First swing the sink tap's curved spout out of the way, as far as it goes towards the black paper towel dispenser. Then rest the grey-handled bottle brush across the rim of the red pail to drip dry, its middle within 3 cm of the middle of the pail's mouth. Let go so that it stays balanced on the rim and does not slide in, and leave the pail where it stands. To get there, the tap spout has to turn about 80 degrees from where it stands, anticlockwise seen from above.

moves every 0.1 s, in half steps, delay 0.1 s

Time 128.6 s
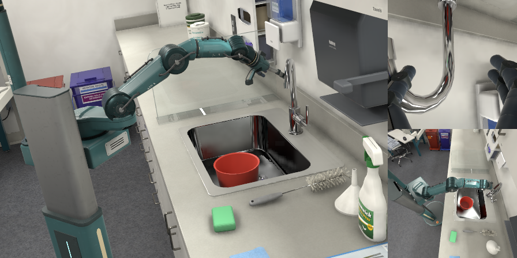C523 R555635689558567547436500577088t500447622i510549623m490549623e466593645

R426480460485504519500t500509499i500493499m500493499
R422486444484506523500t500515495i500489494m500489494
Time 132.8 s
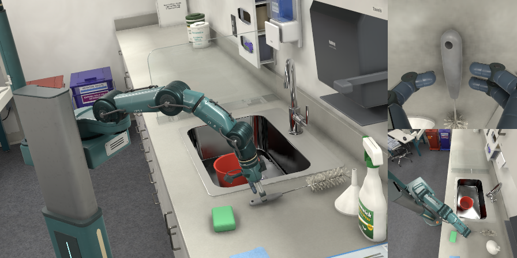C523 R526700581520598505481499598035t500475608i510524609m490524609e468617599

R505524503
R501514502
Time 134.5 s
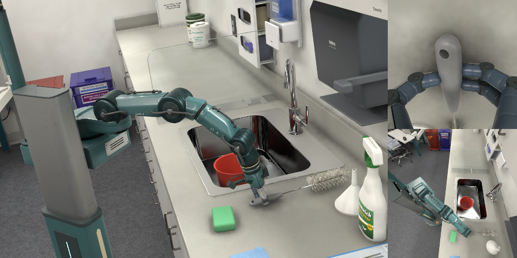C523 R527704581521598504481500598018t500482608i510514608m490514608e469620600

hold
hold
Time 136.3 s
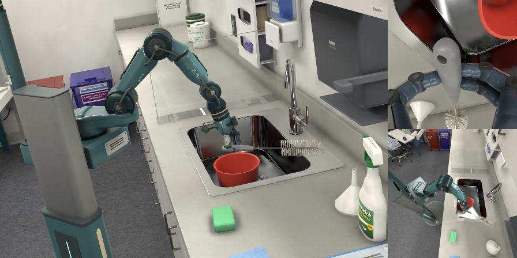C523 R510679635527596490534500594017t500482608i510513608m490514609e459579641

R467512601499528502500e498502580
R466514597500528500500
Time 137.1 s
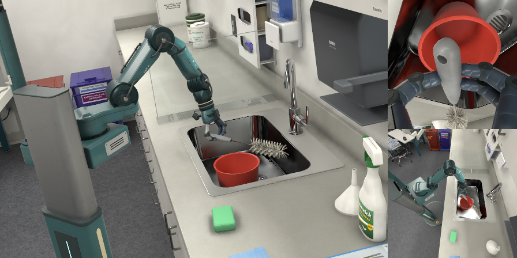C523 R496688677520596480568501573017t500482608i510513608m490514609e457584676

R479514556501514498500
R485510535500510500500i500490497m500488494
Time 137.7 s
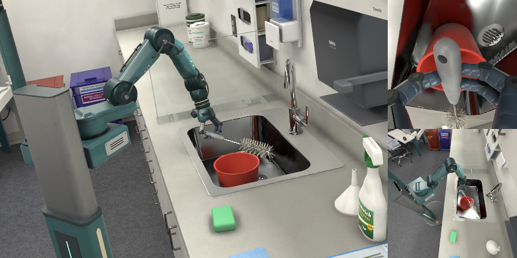C523 R493690686519596479574500568017t500482608i510513609m490514609e455587683

hold
R499498498
R497498495
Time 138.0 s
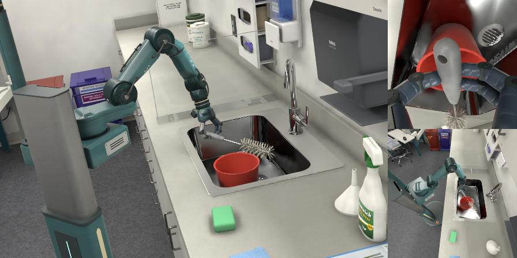C523 R493690686519596479574500568017t500482608i510513609m490514609e455587683

R498498493
hold
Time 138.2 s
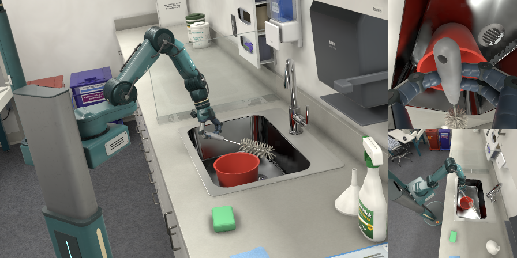C523 R493690686519596479574500568017t500482608i510513609m490514609e455587683

hold
hold
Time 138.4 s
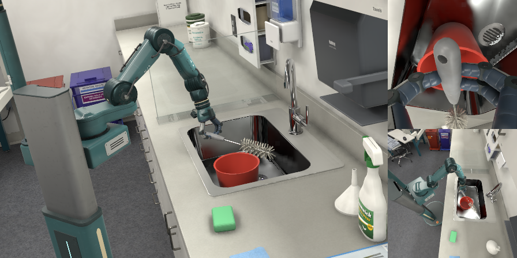C523 R493690685519596479574500568017t500482608i510513609m490514609e456587683

R501512498499502498500
R501528496495502495500
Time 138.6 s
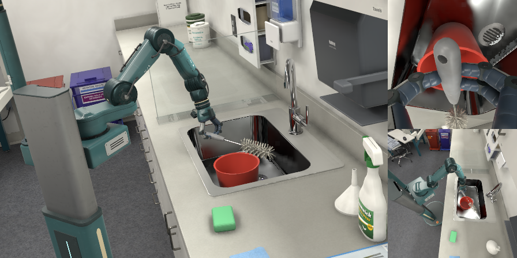C523 R493691685519596478574500567017t500482608i510513609m490514609e456588683

R503544495492502492500
R503552495490502489500
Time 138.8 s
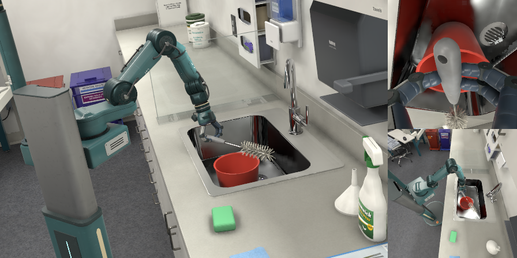C523 R494696685522594475575500567017t500482608i510513609m490514609e458592686

R502546494492502492500
R501536496495502495500
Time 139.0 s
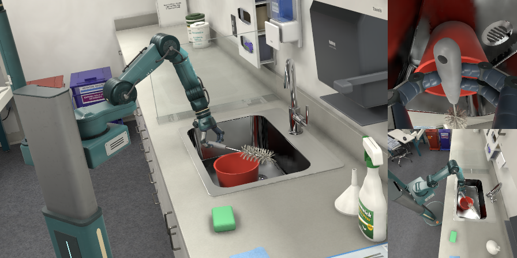C523 R494702684524593472575500566017t500482608i510513609m490514609e460596688

R501528496
R499524498499500498500
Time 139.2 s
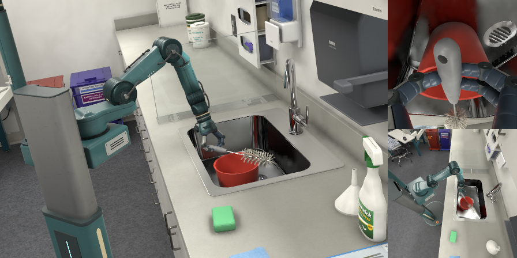C523 R494705684525592471576500566017t500482608i510513609m490514609e461599689

R499520498
R498516499
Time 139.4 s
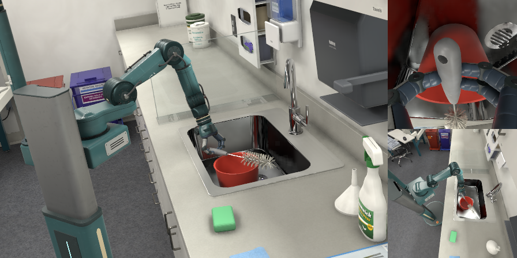C523 R494708684526592471576500565017t500482608i510513609m490514609e462602690

R498510499
hold
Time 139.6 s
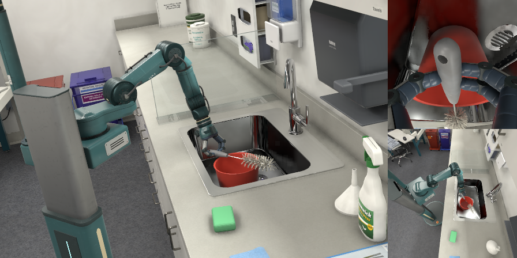C523 R494709684526592471576500566017t500482608i510513609m490514609e462603690

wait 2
Rt500508495i500495498m500494497
Rt500501500i500499500m500499500
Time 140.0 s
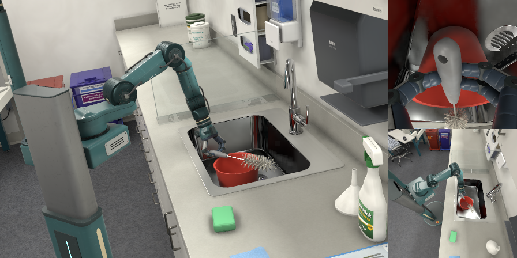C523 R494709684526592471576500566017t500482608i510513609m490514609e462603690

Rt500498500i500501500m500501500
Rt500497500i500502500m500503500
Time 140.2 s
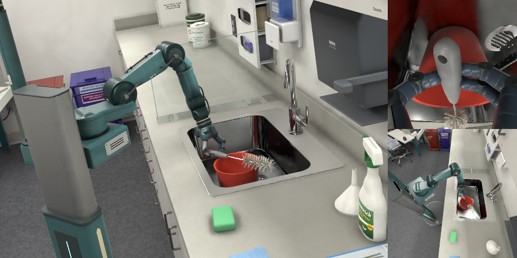C523 R494709684526592471576500566019t500481609i510514609m490514609e462603690

Rt500497500i500504500m500504500
Rt500494500i500509500m500508500
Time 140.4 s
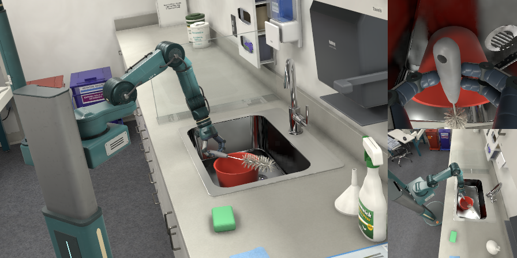C523 R494709684526592471576500566022t500479609i510515609m490516609e462603690

Ri500509500m500508500
Rt500497500
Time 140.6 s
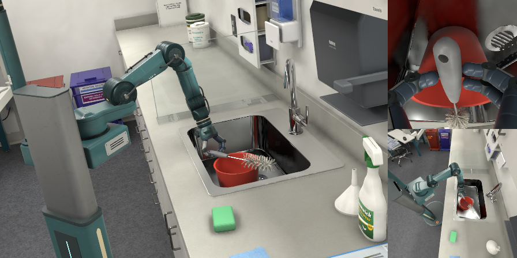C523 R494709684526592471576500566030t500476609i510520609m490520609e462603690

hold
hold
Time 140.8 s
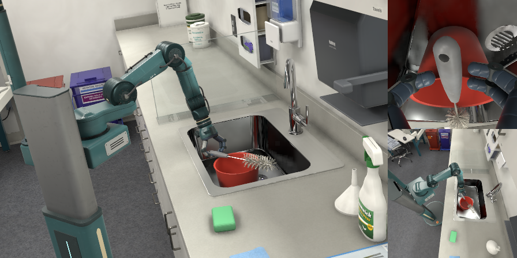C523 R494709684526592471576500566036t500474609i510524609m490524609e462603690

Rt500501500
hold
R496492501
R493478504
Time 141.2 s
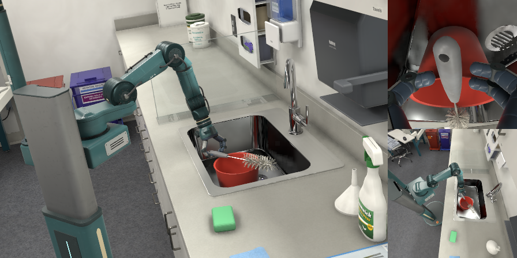C523 R494709684526592471576500566035t500475609i510524609m490524609e462602690

R490462508t500495500i500505500m500505500
R485448510
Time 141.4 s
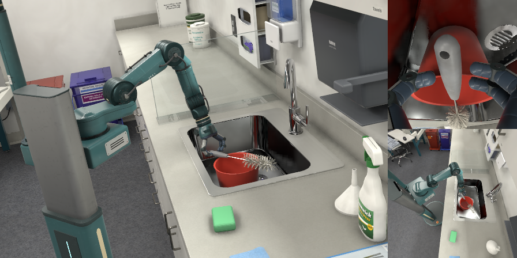C523 R494706685526592471575500566036t500475609i510525609m490524609e460599690

R481434509
R478418505
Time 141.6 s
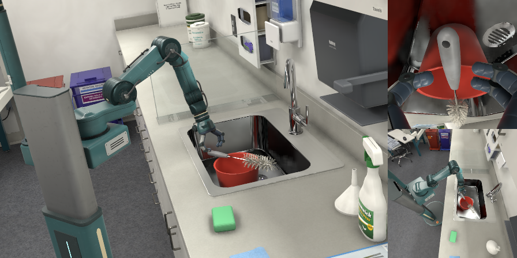C523 R492700686526592471575500566043t500471609i510528609m490528609e456593690

R477414502
R479422501
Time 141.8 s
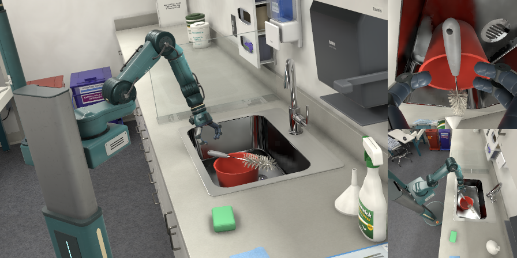C523 R490690687526592471575499566045t500470609i510529609m490529609e451585688

R484438500
R488456499
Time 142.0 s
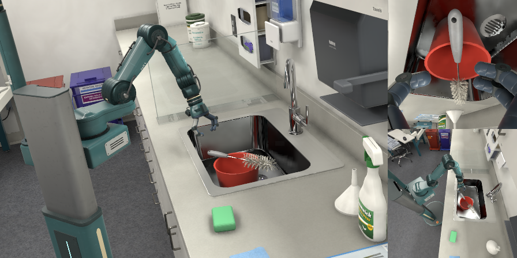C523 R488682687526592471575499566045t500470609i510529609m490529609e446580686

R494474498
hold
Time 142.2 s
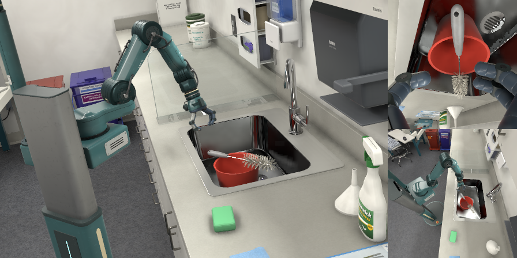C523 R487678687526592471575499566045t500470609i510529609m490529609e444579685

R499498498
hold
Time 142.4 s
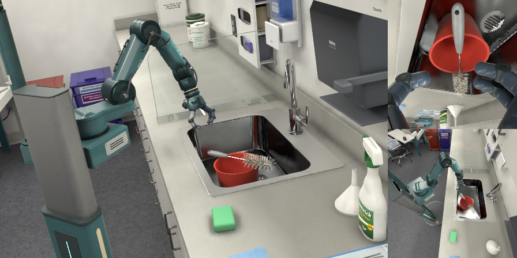C523 R486678687526592471575500566045t500470609i510529609m490529609e444578685

hold
hold
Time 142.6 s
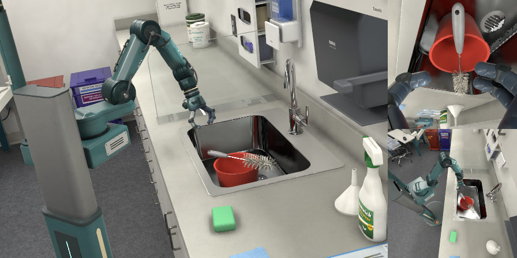C523 R486678687526592471576500566045t500470609i510529609m490529609e444578685

hold
hold
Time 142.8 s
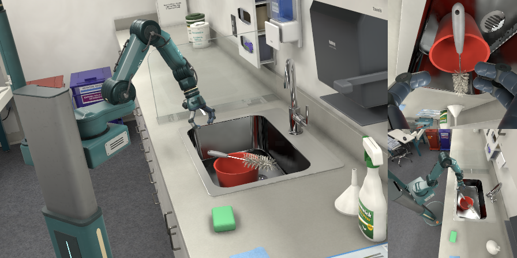C523 R486678687526592471576500566045t500470609i510529609m490529609e444578685

hold
hold
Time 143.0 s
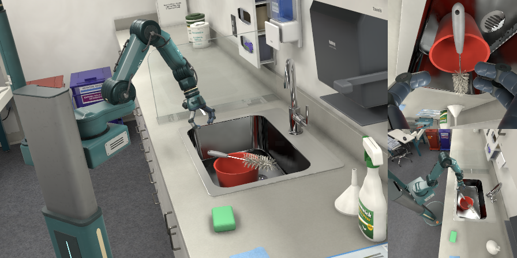C523 R486678687526592471576500566045t500470609i510529609m490529609e444578685

hold
